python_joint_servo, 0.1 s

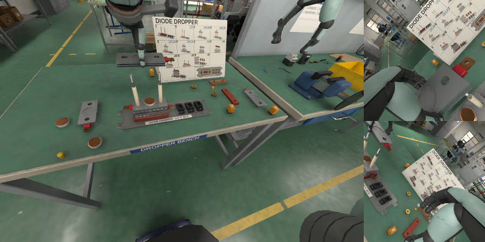R joints 117 106 -54 102 144 -112 55, 467 -371 321, -1 0 -100, 98 21 -1, 53, tips 13 6 104, 20 72 105, 5 72 106. L joints 140 36 -91 74 118 -91 95, 615 -37 236, 0 0 -100, -100 2 0, 52, tips 13 -8 105, 20 -73 106, 5 -73 105. Torso joints 118. Base. Camera 236 -29 394, 60 -25 -76, -29 -95 9
right.servo_j([2.040, 1.854, -0.949, 1.787, 2.508, -1.952, 0.966])
right.gripper.move(0.053)
right.move_thumb(0.013, 0.006, 0.104)
right.move_index(0.020, 0.072, 0.105)
right.move_middle(0.005, 0.072, 0.106)
left.servo_j([2.440, 0.628, -1.596, 1.296, 2.061, -1.582, 1.656])
left.gripper.move(0.052)
left.move_thumb(0.013, -0.008, 0.105)
left.move_index(0.020, -0.073, 0.106)
left.move_middle(0.005, -0.073, 0.105)
torso.move(0.118)
base.move(0.000, 0.000, 0.000)

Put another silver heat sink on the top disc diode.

left.servo_j([2.440, 0.616, -1.612, 1.310, 2.055, -1.582, 1.704])
left.gripper.move(0.037)
left.move_thumb(0.015, -0.039, 0.098)
left.move_index(0.019, -0.057, 0.104)
left.move_middle(0.005, -0.057, 0.102)
